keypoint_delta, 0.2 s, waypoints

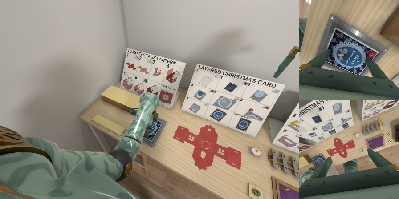R 462 242 315, 0 100 0, 79 0 -62, 110. L -2 639 407, -1 100 0, 22 1 98, 110. Base. Head 29 46. Camera 659, 0 72 70, 100 0 0

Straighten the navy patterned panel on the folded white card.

R500500500 L500499501505501500496501502
